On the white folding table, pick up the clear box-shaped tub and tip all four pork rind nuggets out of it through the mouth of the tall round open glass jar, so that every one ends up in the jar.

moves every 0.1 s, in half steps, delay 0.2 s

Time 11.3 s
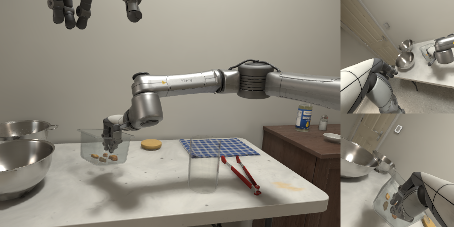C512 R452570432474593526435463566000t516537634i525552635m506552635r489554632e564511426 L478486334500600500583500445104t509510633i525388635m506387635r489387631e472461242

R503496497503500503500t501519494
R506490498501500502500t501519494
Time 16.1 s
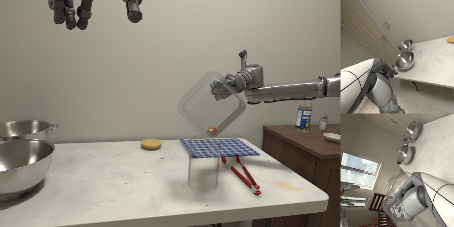C512 R539516422481493402412545514000t517538634i524556636m506550634r489551630e653513435 L478486335500600500583500445104t509510633i525388635m506387635r489387631e472461242

R501496496t498517494i494486494m500497498
R500496494t498517494
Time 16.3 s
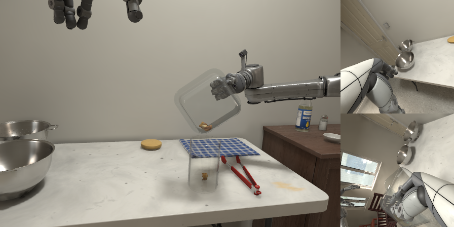C512 R539516422481493402412545514000t517539634i527553635m506552635r489551630e653513435 L478486335500600500583500445104t509510633i525388635m506387635r489387631e472461242

R500496494t498516494i499484493
Rt498516494i500482492m500498499
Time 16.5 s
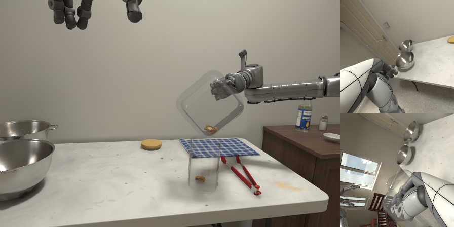C512 R539516422481493402412545514000t517539634i521556636m507551635r489551630e653513435 L478486335500600500583500445104t509510633i525388635m506387635r489387631e472461242

R501496496t497516494i499484493
Rt498517494
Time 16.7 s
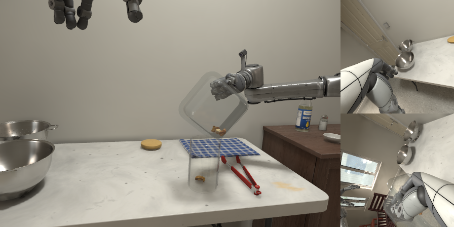C512 R539516422481493402412545514000t517539634i525555636m506551634r489551630e653513435 L478486335500600500583500445104t509510633i525388635m506387635r489387631e472461242

R501498491502500499500t498516494i495491496
R502496470511506490500t497513495m499498499r499500500
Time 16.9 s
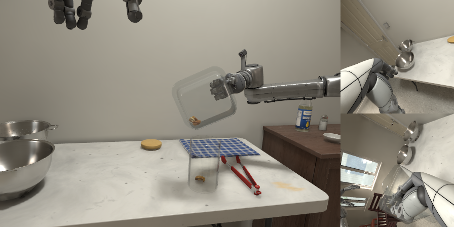C512 R539516422481493402412545514000t517538634i526553635m507552635r489552631e653513435 L478486335500600500583500445104t509510633i525388635m506387635r489387631e472461242

R500494449519512482500t497512496i497488495m499500500
R499494445524514483500t497510497m500499500r500501501
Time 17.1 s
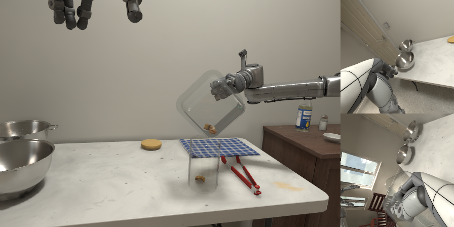C512 R538516421480494402412546515000t517539633i526555636m507551635r489551630e653513435 L478486335500600500583500445104t509510633i525388635m506387635r489387631e472461242

R499496458519512487500t497510497i497490496
R501496478510506492500t497509498
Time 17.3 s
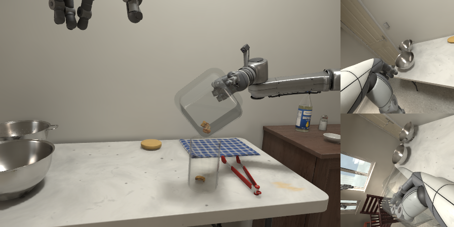C512 R538516415475503403417551523000t517539633i525554636m506552635r488551630e656507433 L478486335500600499583500445104t509510633i525388635m506387635r489387631e472461242

R502498493t497510497m500501500r500499500
Rt497509497
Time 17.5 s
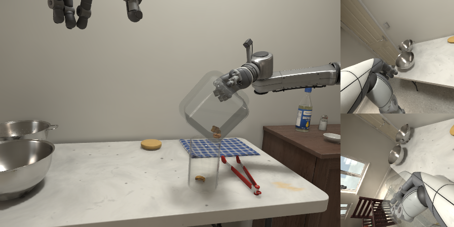C512 R538516412472510405420553529000t517538634i525555636m507551635r489552631e658502431 L478486334500600500583500445104t509510633i525388635m506387635r489387631e472461242

Rt497509497m500499499
R501496497499500503500t497508498
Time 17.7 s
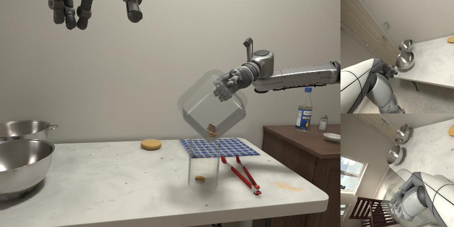C512 R538516412472511405421553529000t517538634i525555636m507553635r489551631e658501431 L478486335500600499583500445104t509510633i525388635m506387635r489387631e472461242

R503498508492498507500t497508497i498490496m500497499
R502502518483496511500t497508497
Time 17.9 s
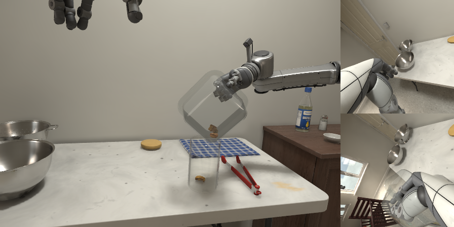C512 R538516412472511405421553529000t517538634i525555636m507552635r489551631e658501431 L478486335500600499583500445104t509510633i525388635m506387635r489387631e472461242

R500506530473498508500t497509497m500498499
R497506533467498504500t498509497
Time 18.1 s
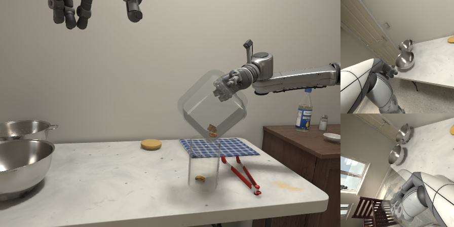C512 R538516413473506404419552527000t516538634i525555636m507552635r489551631e658502431 L478486334500600500583500445104t509510633i525388635m506387635r489387631e472461242

R498504535464498500500t498509498
R501500532464500500500t498509498m499499500e483538511
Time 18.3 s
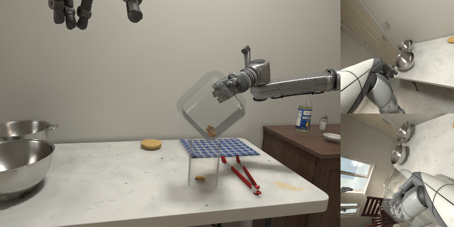C512 R538517417473495404418553521000t516537634i525554636m507551635r489551631e657506432 L478486335500600500583500445104t509510633i525388635m506387635r489387631e472461242

R502500529467500502500t498509498i497490496e484530508
R503500526468500501500t498509497e486536507
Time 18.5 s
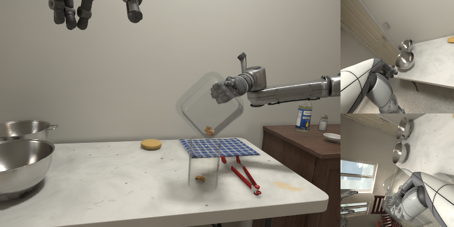C512 R538517421474483405417555513000t516538634i525554636m507552635r489551631e655511433 L478486335500600500583500445104t509510633i525388635m506387635r489387631e472461242

R502500523470498500500t498508497e486536507
R501500521473498501500t498508498m500498499
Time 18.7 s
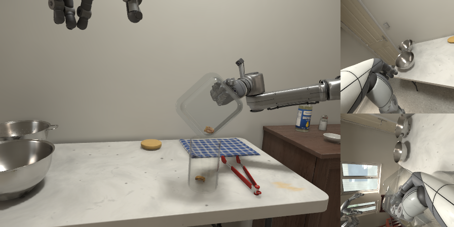C512 R538517424474472408417556506000t517538634i525555636m506552635r489551631e654514434 L478486335500600500583500445104t509510633i525388635m506387635r489387631e472461242

R501500519477500502500t497508498
R501500521479500501500t497508498
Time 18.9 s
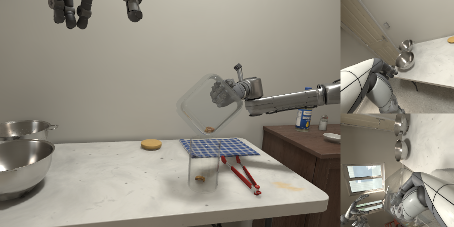C512 R538517427475462411417556500000t517538634i525554636m506552635r489551631e653517435 L478486335500600500583500445104t509510633i525388635m506387635r489387631e472461242

R502502523479500501500t497508498
R504502522479500501500t497508498
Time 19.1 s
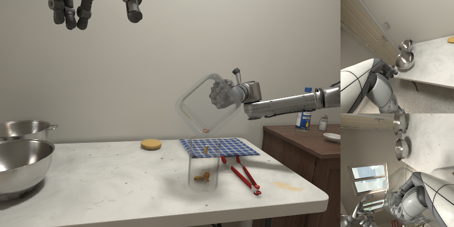C512 R538517430475455414417556495000t516538634i525554636m506552635r489551631e652520435 L478486335500600500583500445104t509510633i525388635m506387635r489387631e472461242

R501504521482500502500t497508498
R501504521482500502500t497508497
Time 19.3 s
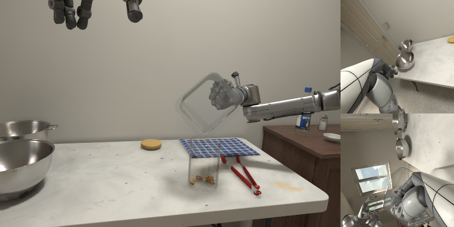C512 R538517433475449418417555491000t516538634i525554636m506552635r489551631e651522435 L478486335500600500583500445104t509510633i525388635m506387635r489387631e472461242

R501504521479500501500t497508497
R502504518481500501500t497508498
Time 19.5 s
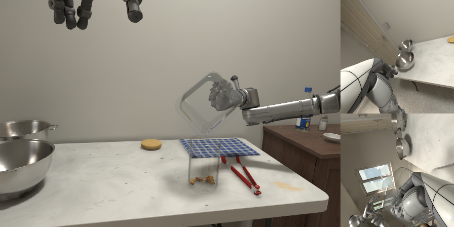C512 R538518436475444421417554488000t516538634i525554636m506552635r489551631e651525436 L478486335500600500583500445104t509510633i525388635m506387635r489387631e472461242

R503500508490500502500t497508498
R500498500496500501500t497508498
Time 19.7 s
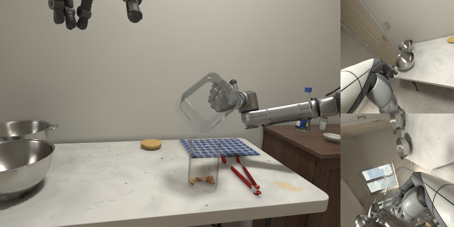C512 R539518439475438426417553484000t516538634i525554635m506552635r489551631e650527436 L478486335500600500583500445104t509510633i525388635m506387635r489387631e472461242

R501496496t497508498
Rt497508498
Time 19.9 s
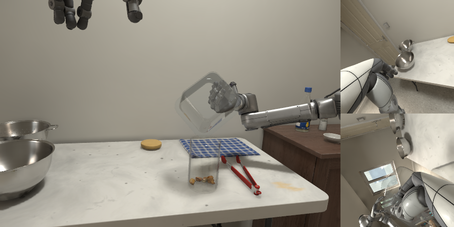C512 R539519440475436427416552482000t516538634i525554635m506552635r489551631e649529436 L478486335500600500583500445104t509510633i525388635m506387635r489387631e472461242

R500494494500500500500t497508498
R491490486507498495500t497508498
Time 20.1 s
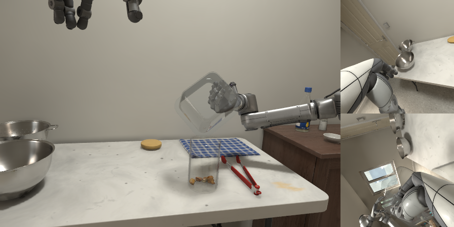C512 R539519440476436427416552482000t516538634i525554635m506552635r489551631e649529436 L478486335500600500583500445104t509510633i525388635m506387635r489387631e472461242

R479482478516498492500t497508498
R463474480527498492500t497508497
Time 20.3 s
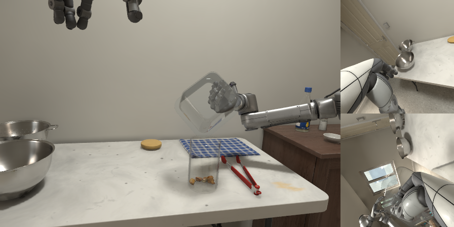C512 R538519439475436427417553482000t516538634i525554635m506552635r489551631e649529436 L478486335500600500583500445104t509510633i525388635m506387635r489387631e472461242

R451472484535498496500t497508497
R441472490537498497500t497508498
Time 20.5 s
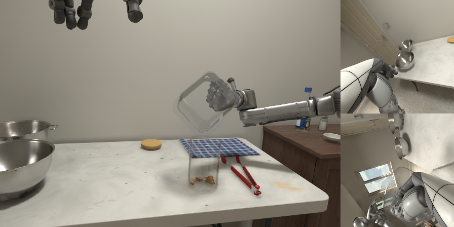C512 R536517437474443422419557485000t516538634i525554635m506552635r489551631e648527436 L478486335500600500583500445104t509510633i525388635m506387635r489387631e472461242

R438474493538500499500t497508498e435480515
R438476493540502498500t497508498
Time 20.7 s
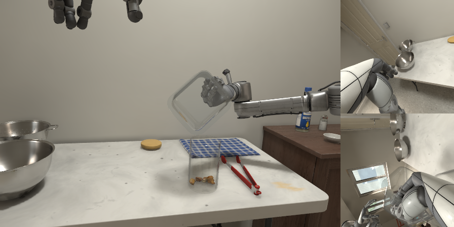C512 R530515436474454415420559492000t516538634i525554635m506552635r489551631e644525438 L478486335500600500583500445104t509510633i525388635m506387635r489387631e472461242

R440480492540502498500t497509497
R442484493539502496500t497509497
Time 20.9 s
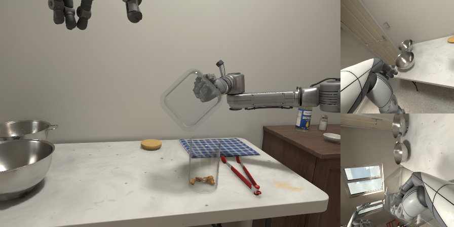C512 R523514435474466410420560501000t516537634i525554635m506552635r489551631e637523439 L478486335500600499583500445104t509510633i525388635m506387635r489387631e472461242

R443486495539504496500t497508497
R443488495539504496500t497508498
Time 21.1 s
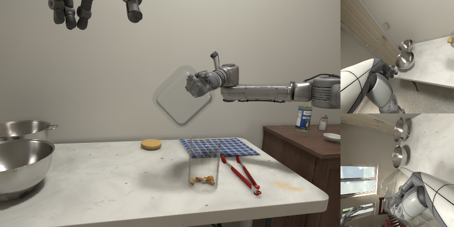C512 R517513435473480406421561509000t516538634i525554635m506552635r489551631e631520441 L478486335500600500583500445104t509510633i525388635m506387635r489387631e472461242

R445492495539504496500t497509498
R445494495539504496500t497509498
